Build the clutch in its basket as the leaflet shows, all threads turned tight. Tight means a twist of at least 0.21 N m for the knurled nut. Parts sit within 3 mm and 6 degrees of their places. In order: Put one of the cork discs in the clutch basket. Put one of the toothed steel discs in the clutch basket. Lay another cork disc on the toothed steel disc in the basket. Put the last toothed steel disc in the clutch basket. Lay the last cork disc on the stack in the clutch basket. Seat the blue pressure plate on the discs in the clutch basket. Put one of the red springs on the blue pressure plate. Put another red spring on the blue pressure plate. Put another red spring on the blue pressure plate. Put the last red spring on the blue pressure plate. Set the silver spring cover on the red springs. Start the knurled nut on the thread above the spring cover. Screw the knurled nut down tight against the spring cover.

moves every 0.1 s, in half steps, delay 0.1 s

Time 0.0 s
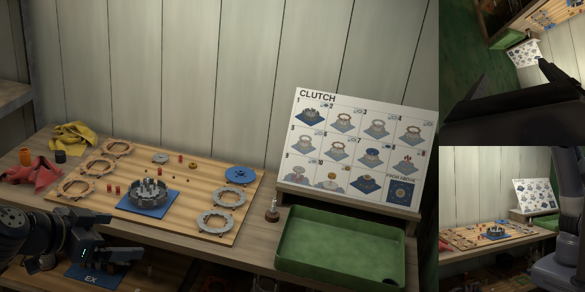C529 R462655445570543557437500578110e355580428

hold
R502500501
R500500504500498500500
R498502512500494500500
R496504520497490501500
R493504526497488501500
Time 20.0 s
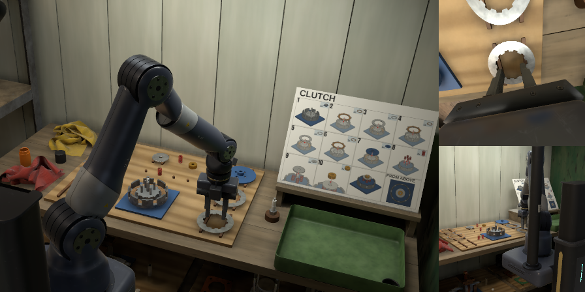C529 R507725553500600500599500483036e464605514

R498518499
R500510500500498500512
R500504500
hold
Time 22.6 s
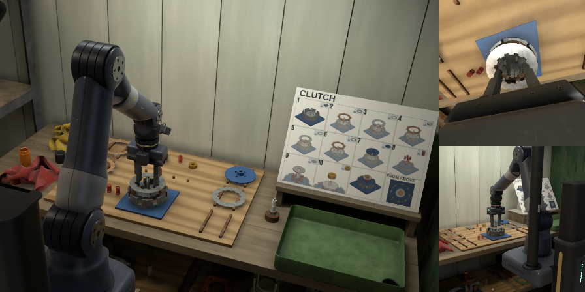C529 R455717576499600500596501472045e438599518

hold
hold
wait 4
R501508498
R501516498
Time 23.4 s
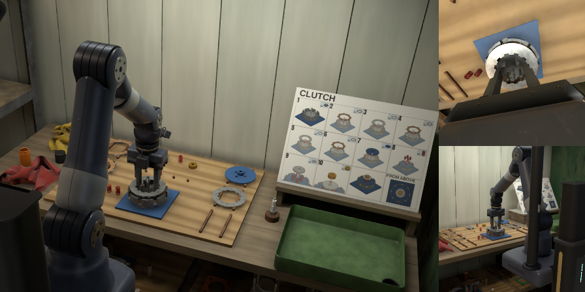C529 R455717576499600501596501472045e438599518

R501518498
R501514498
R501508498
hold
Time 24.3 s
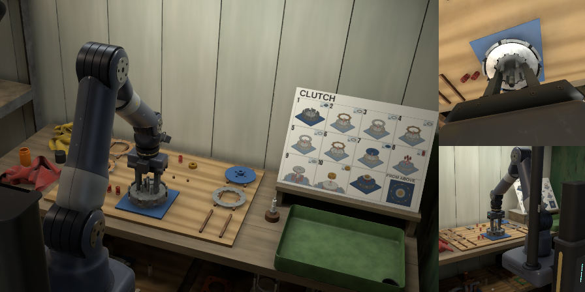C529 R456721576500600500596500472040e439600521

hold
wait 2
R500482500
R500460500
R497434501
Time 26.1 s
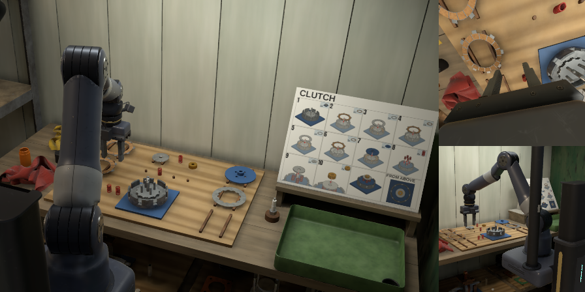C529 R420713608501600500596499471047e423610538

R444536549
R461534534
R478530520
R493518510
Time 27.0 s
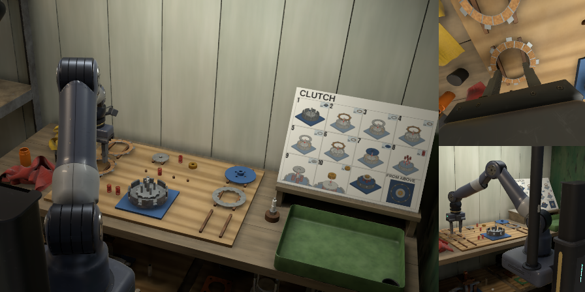C529 R408722618500600500596500471047e418619547

hold
hold
R502498496
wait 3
R504508497
R505520498
R505526498
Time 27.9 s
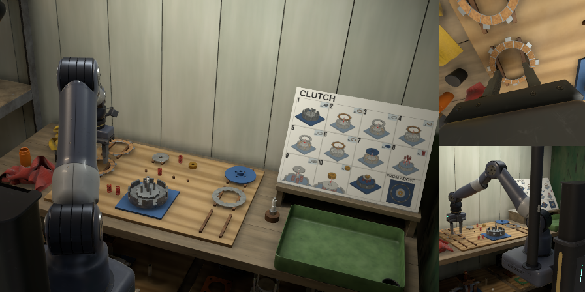C529 R409724618500600500596500471047e418620548

R504524497
R504516497
R503510499499500502515
R501504498
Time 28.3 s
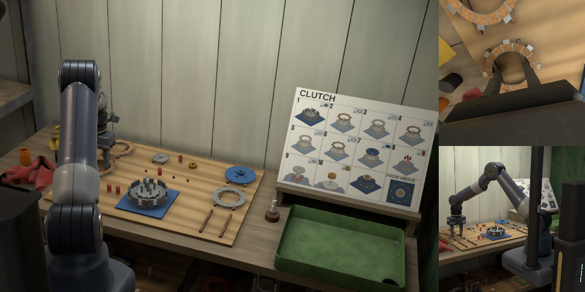C529 R409728618500600500596500471047e418621549

hold
hold
hold
hold
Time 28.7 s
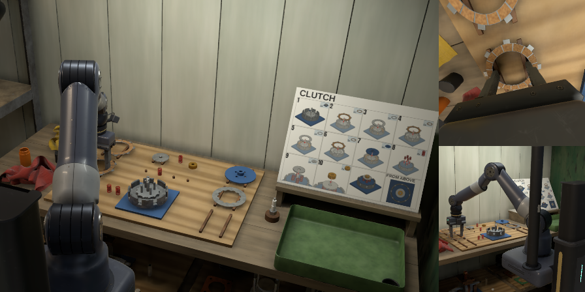C529 R409728618500600500596500471059e418622549

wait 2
R504486497
R505466496
R509440491
R519426481
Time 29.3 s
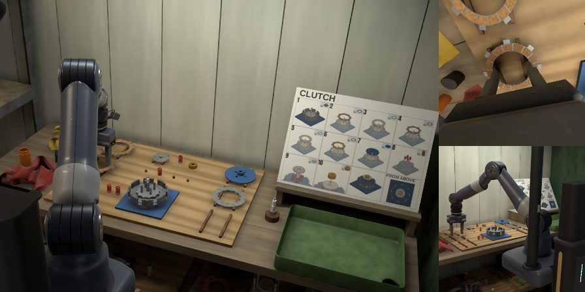C529 R410722618500600500596500471059e419618546

R538434464500496500500
R556448448500494500500
R568460437500494500500
R574466431500494500500
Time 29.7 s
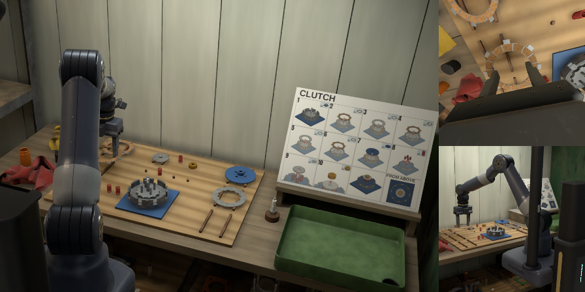C529 R421710608499600500597501475059e425608535

R575470429498492499500
R576470427498492499500
R578476428500494500500
R579482427500494500500
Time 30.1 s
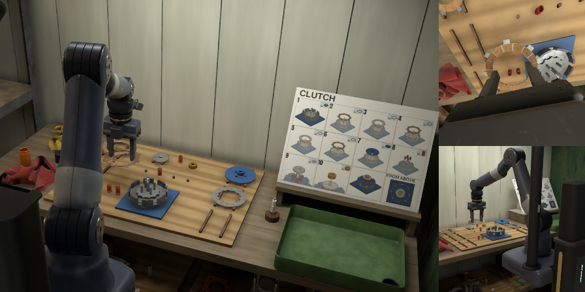C529 R437704593499600500598501480059e431600522

R579490427498494499500
R575498429499494497500
R561510442498494499500
R543522459498496499500
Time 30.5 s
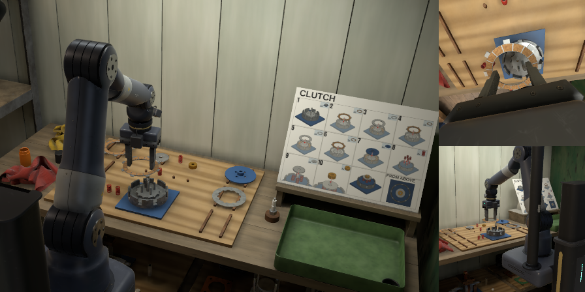C529 R453705578499600499599501485059e435597512

R525540479
R510552490
R502550496
R501538498
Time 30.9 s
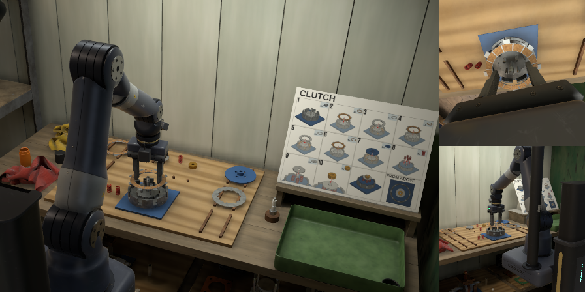C529 R456714576500600499599500485059e438598516

R500522500
hold
hold
hold
hold
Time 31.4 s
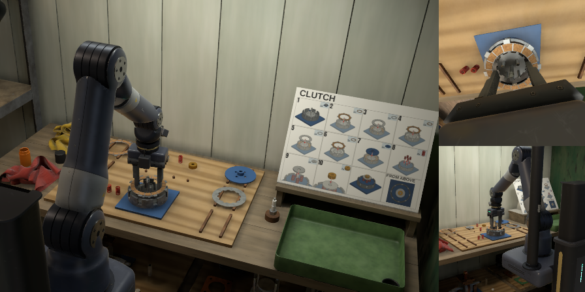C529 R456717576500600499599500485059e438599518

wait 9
R498508499
R498516499
R499520497
R499518497
hold
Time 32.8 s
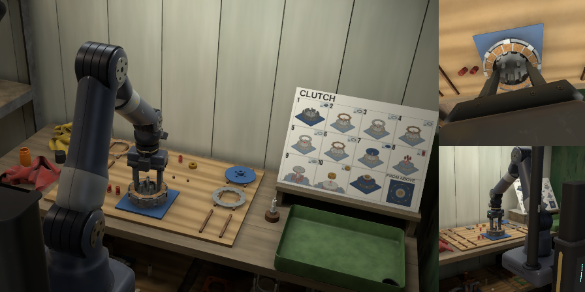C529 R455720576500600499599500485059e439600521

hold
hold
R501500498500500500495
hold
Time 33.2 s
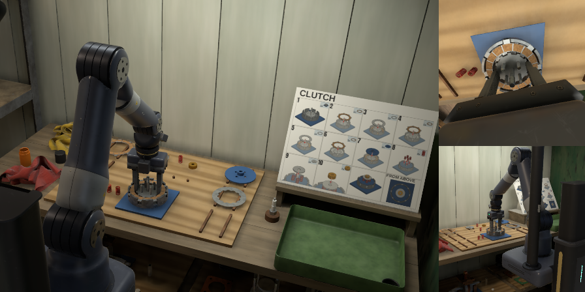C529 R455721576500600499599500485054e439601521

hold
hold
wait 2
R500480500
R501458498
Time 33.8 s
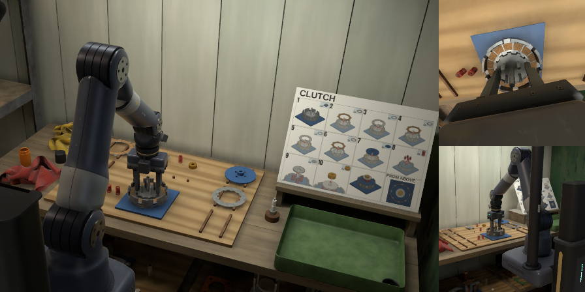C529 R455721576500600499599500485054e439600520

R503434499
R509422500
R526436503500504500500
R548460503500508500483
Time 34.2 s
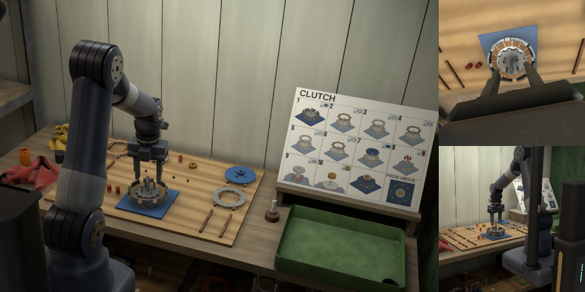C529 R458705577500600499599500484054e437597512

R578486508500510500500
R596504511500512500500
R605518512500514500500
R607526513501514498500
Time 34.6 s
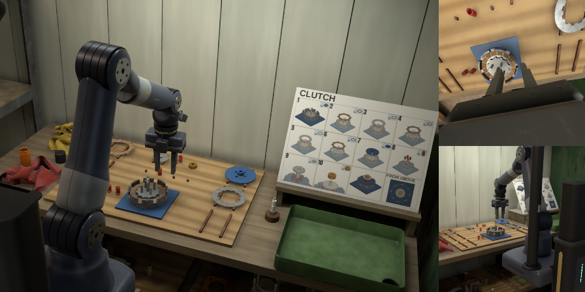C529 R474704579499600499597501476037e445600517

R607530513501514498500
R605532512501514498500
R603532511501512498500
R601532512501512498500
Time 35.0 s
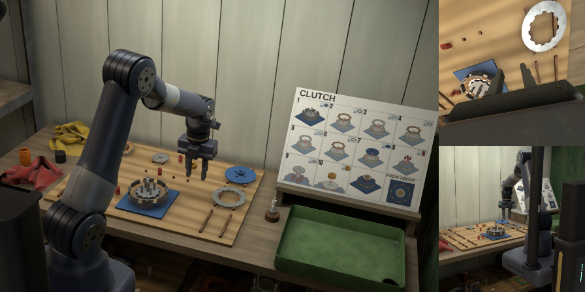C529 R497711582499600500594500466037e458608525

R592534511501512498500
R575534509500512500500
R552534505500508500500
R531532501501504498500
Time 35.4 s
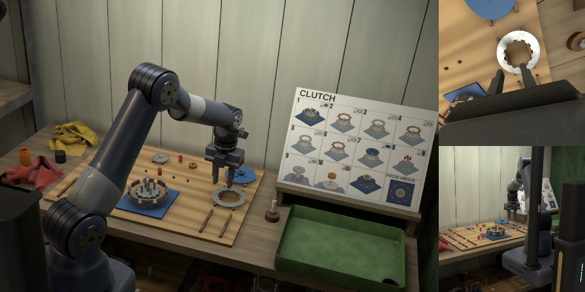C529 R515719585499600500591501458037e469617530

R513518500501502498500
hold
hold
hold
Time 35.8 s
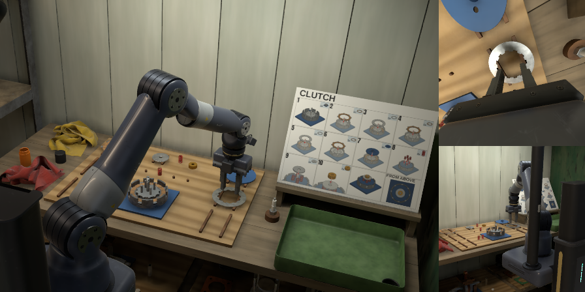C529 R518722585500600500590500457037e471619531

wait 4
R498498499
hold
hold
hold
R499510497
R498520499
R498526499
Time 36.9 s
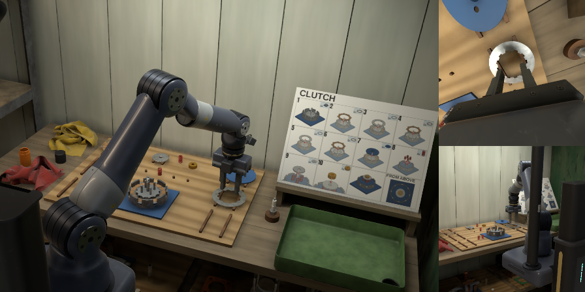C529 R518724585500600500590500457037e471620532

R498524499
R498518499
R498508499501500498512
R499504497
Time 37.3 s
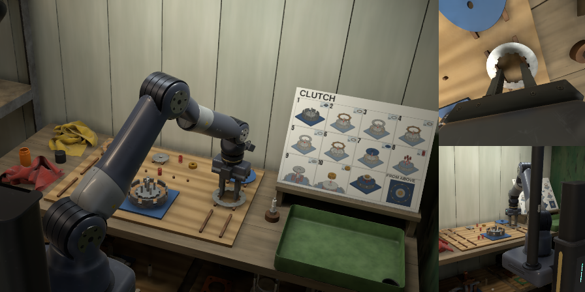C529 R518728585500600500590500457038e472621533

hold
hold
hold
hold
R498484499
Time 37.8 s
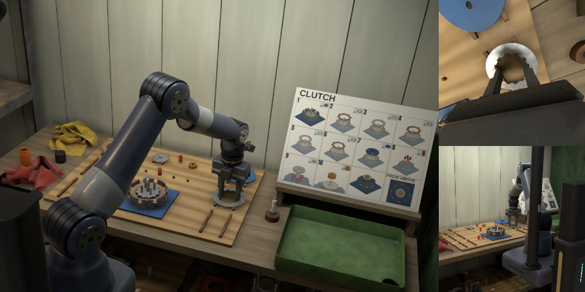C529 R518728585500600500590500457045e472621533

R496466498
R488442498
R473432495
R447440492500498500500
